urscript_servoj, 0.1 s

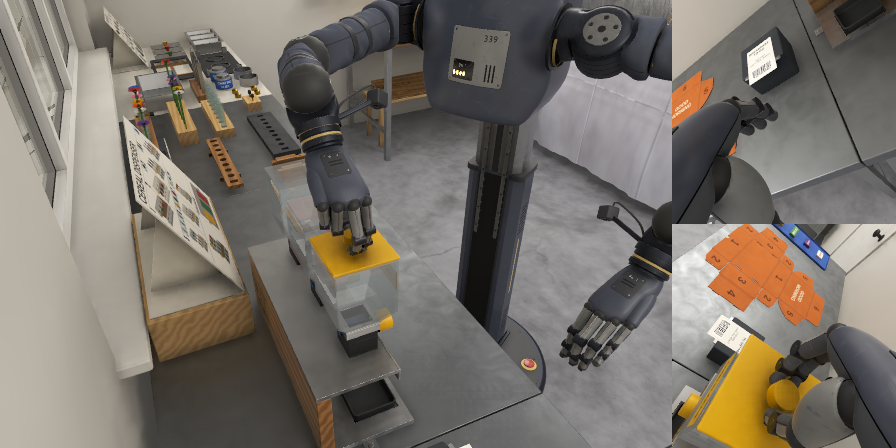R joints 87 4 -74 52 88 -64 -16, 664 80 375, 0 1 -100, 49 87 1, 20, tips 15 30 124, 24 64 125, 6 65 125, -10 42 57, -22 42 51. L joints 41 89 -73 113 63 -24 17, 430 398 165, 0 0 -100, -94 34 0, 96, tips 15 23 117, 22 -117 118, 4 -118 118, -12 -118 115, -28 -115 95. Torso joints 813. Base. Camera 1150 464 819, -63 -54 -56, -62 78 -5
servoj([1.5114, 0.0683, -1.2929, 0.9010, 1.5311, -1.1126, -0.2758]) # right
rq_move(203) # right
set_thumb([0.015, 0.030, 0.124]) # right
set_index([0.024, 0.064, 0.125]) # right
set_middle([0.006, 0.065, 0.125]) # right
set_ring([-0.010, 0.042, 0.057]) # right
set_little([-0.022, 0.042, 0.051]) # right
servoj([0.7082, 1.5527, -1.2828, 1.9680, 1.1065, -0.4157, 0.2979]) # left
rq_move(0) # left
set_thumb([0.015, 0.023, 0.117]) # left
set_index([0.022, -0.117, 0.118]) # left
set_middle([0.004, -0.118, 0.118]) # left
set_ring([-0.012, -0.118, 0.115]) # left
set_little([-0.028, -0.115, 0.095]) # left
set_torso([0.813])
set_base([0.000, 0.000, 0.0000])

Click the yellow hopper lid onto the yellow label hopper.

servoj([1.5074, 0.0662, -1.2941, 0.8974, 1.5288, -1.1097, -0.2782]) # right
rq_move(242) # right
set_thumb([0.017, 0.054, 0.115]) # right
set_index([0.022, 0.050, 0.121]) # right
set_middle([0.006, 0.053, 0.120]) # right
set_ring([-0.010, 0.042, 0.056]) # right
set_little([-0.021, 0.041, 0.052]) # right
servoj([0.7085, 1.5520, -1.2826, 1.9677, 1.1063, -0.4167, 0.2981]) # left
set_base([0.000, 0.000, -0.0005])
